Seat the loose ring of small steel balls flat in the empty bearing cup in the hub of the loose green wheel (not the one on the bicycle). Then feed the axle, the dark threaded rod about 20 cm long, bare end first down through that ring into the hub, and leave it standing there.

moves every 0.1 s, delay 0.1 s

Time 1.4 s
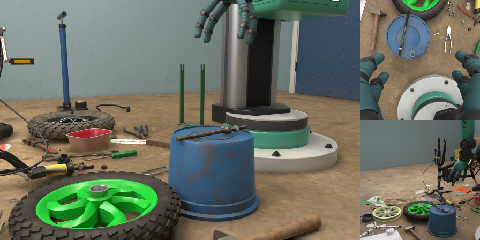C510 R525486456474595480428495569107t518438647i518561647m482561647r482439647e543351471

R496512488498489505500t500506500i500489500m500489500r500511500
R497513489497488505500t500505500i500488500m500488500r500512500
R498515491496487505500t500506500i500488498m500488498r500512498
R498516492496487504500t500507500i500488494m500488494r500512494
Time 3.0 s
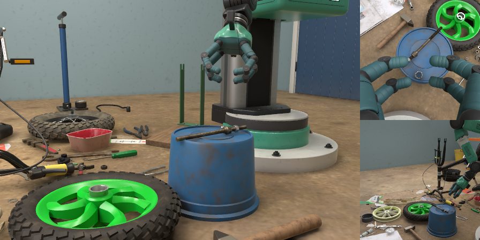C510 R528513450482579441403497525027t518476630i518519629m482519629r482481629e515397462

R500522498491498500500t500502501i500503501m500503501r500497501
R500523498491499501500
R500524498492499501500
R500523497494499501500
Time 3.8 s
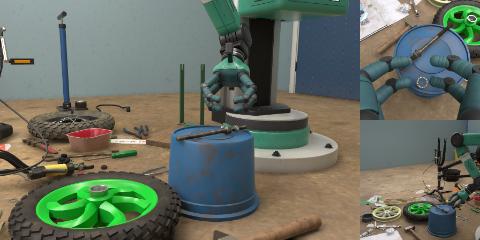C510 R528529448484568429402500522027t518478631i518522630m482522630r482478630e507423466

hold
hold
R500500500
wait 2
R500501500
R500503500
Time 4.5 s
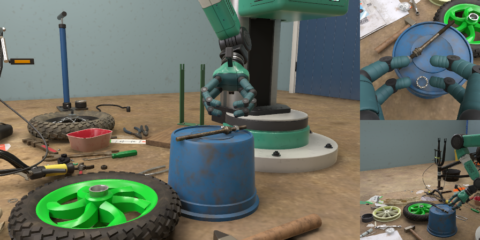C510 R528531448484568429402500522027t518478631i518522630m482522630r482478630e507424466

R499505500
R499506501
R499506501
R499506502
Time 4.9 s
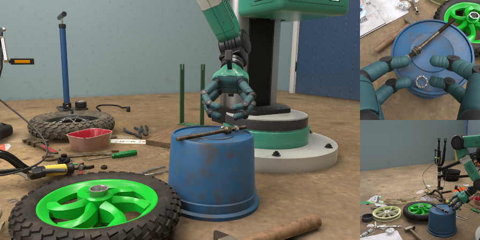C510 R528533448484568429402500522027t518478631i518522630m482522630r482478630e507426467

R499506501
R499506501
R500506501
R500506501
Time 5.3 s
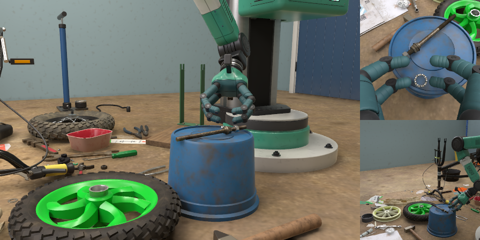C510 R528535449484568429402500522027t518478631i518522630m482522630r482478630e507429468

R500506500
R500506500
R500506500
R500505500
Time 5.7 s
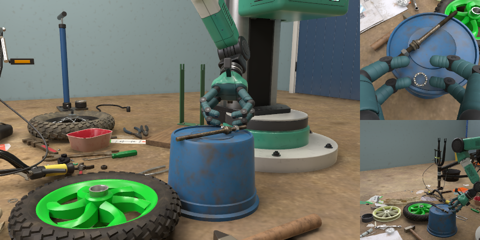C510 R528538449484568429402500522027t518478631i518522630m482522630r482478630e507431468

R500504500
R500500500
Rr500500501
Rm500501501
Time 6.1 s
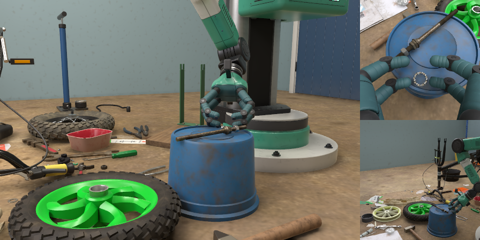C510 R528538449484568429402500522027t518478631i518522630m482522630r482478630e507431468

Rm500501501
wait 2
Rt500505500i500495501m500496501r500505501
Ri500495500r500505500
Ri500495500m500495500r500505500
Rt500503500i500495500m500495500r500505500
Rm500496500
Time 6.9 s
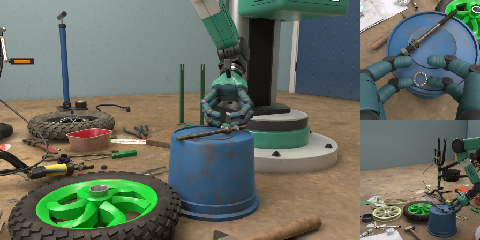C510 R528538449484568429402500522018t518483631i518517631m482518631r482483631e507431468

Rt500500499i500499500m500499500r500501500
Ri500498498m500496498r500504498
Rt500501498i500495497m500493496r500507496
Rt500503498i500493496m500491495r500509495
hold
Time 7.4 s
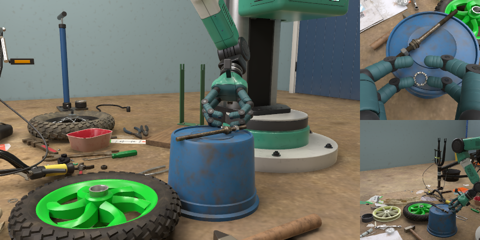C510 R528538449484568429402500522011t518485629i518512629m482518631r482483631e507431468

hold
Ri500499500
Rt500499500i500502501m500492496r500507496
R500500500t500499500i500501501m500491496r500509496
Rt500501500
R500499500t500501500i500499500
R500498499i500499499r500509495
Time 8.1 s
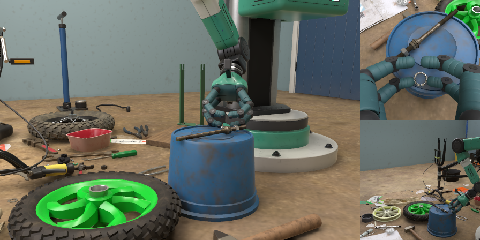C510 R528538449484568429402500522006t518487628i518509628m482518631r482483631e507431468

R500497499
R500496500
R500495500
R500494500
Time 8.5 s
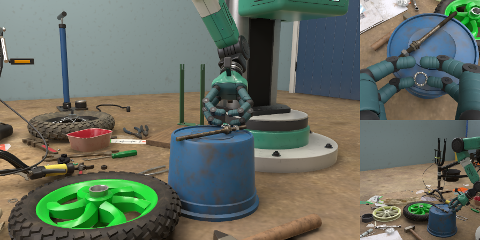C510 R528536449484568429402500522005t518487628i518508627m482518631r482483631e507429468

R500493500
R500493500
hold
R500499500
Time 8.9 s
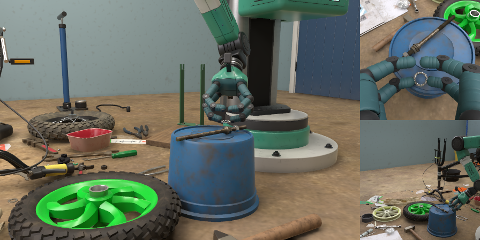C510 R528534448484568429402500522005t518487628i518508627m482518631r482483631e507427467

hold
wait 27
R497497498500500501500
R492494494499500502500
R483491487500501503500
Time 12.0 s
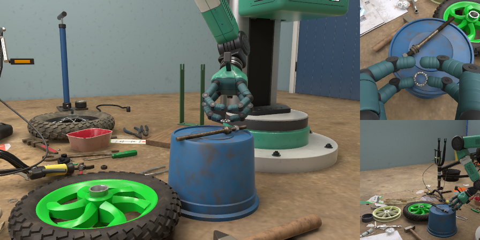C510 R526533448483568428402499522005t518487628i518508627m482518631r482483631e507426467

R474489480501502504500
R465489474502503505500
R460492471503504505500
R458496468504505503500
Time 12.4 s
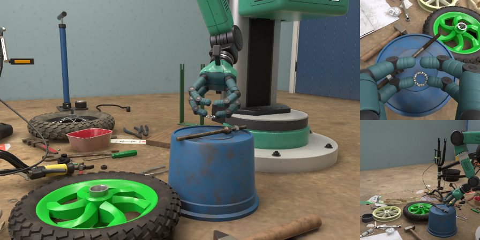C510 R514529438477568430404493525005t518487628i518508627m482518631r482483630e509416464

R458499467504507502500r500509496
R458501469504509501500
R458503469504510501500
R458505470503511500500
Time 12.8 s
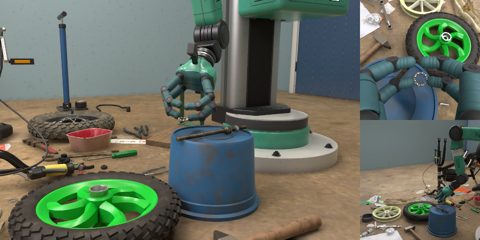C510 R497529426468571437407490535005t518487628i518508627m482518631r482483630e513410461

R459508470502512499500
R460510472501513498500
R460513472500513497500
R461516473499513497500
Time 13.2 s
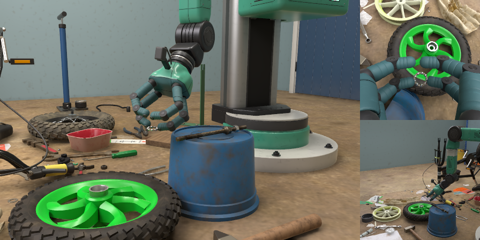C510 R481533414460573444414491550005t518487628i518508627m482518631r482483630e515413459

R463518474498513497500
R464522476496512498500
R466527477495511498500
R471530482495509500500
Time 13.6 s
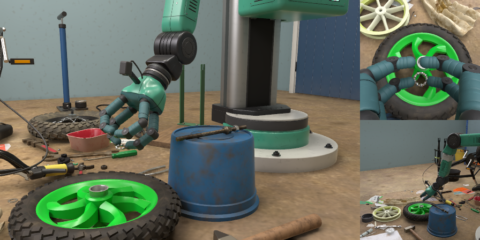C510 R467542404454572448423497564005t518487628i518508627m482518631r482483630e515427458

R478529485495506501500
R486524491496504502500
R492516496497502502500
R497508499
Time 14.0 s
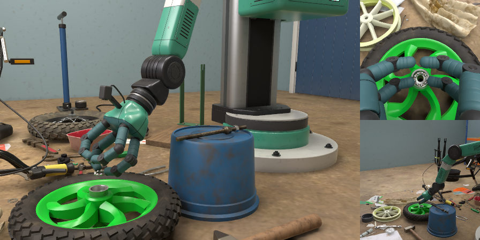C510 R460551399450569447427500569005t518487628i518508627m482518631r482483630e517442460

hold
hold
R500500500
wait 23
R500501499
R500503499
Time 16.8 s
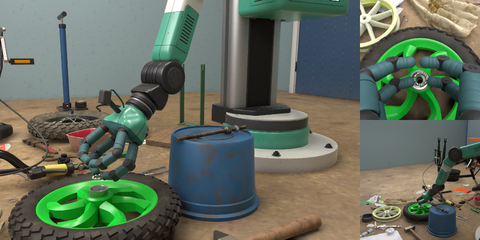C510 R460552399450568447427500569005t518487628i518508627m482518631r482483630e517444460

R500505498
R500506498
R501506498
R500505499
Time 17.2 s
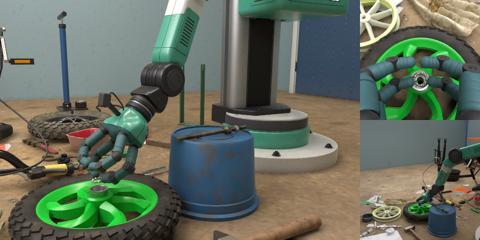C510 R460554399450568447427500569005t518487628i518508627m482518631r482483630e518447461

R500505499
R500506500
R500506500
R500505500
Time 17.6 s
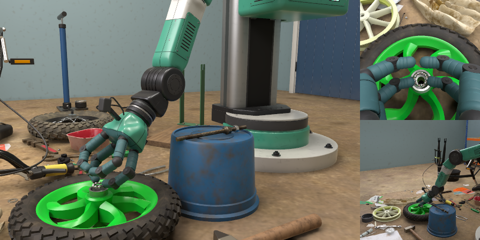C510 R460556398450568447427500568005t518487628i518508627m482518631r482483630e519449461

R500504500
R500500500
hold
hold
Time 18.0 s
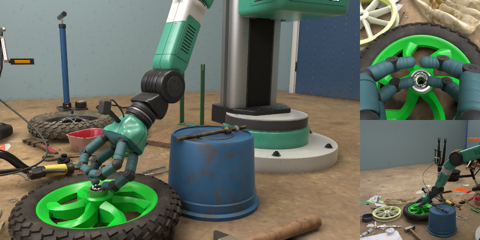C510 R460556398450568447427500569005t518487628i518508627m482518631r482483631e519450461

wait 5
Rt500498501i500503502m500493497r500506497
Rt500495502i500508503m500498499r500501499
Rt500494502i500511504m500502500r500497500
Rt500495502i500509503
Rt500497501i500506501r500497500
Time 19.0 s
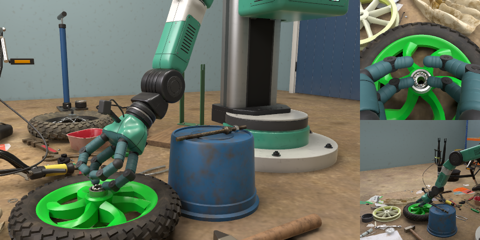C510 R460556398450568447427500569018t518482630i518516630m482518631r482482630e519450461

Rm500502500
hold
R500499500
R500496500
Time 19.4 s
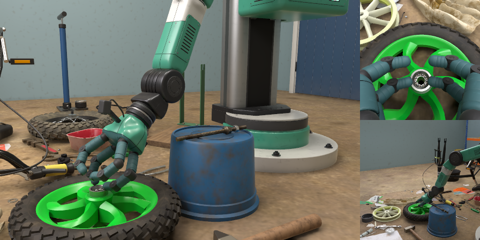C510 R460556398450568447427500569024t518480631i518520630m482520631r482480630e519450461

R500492500
R500486500
R500484500
R500488500m500499500
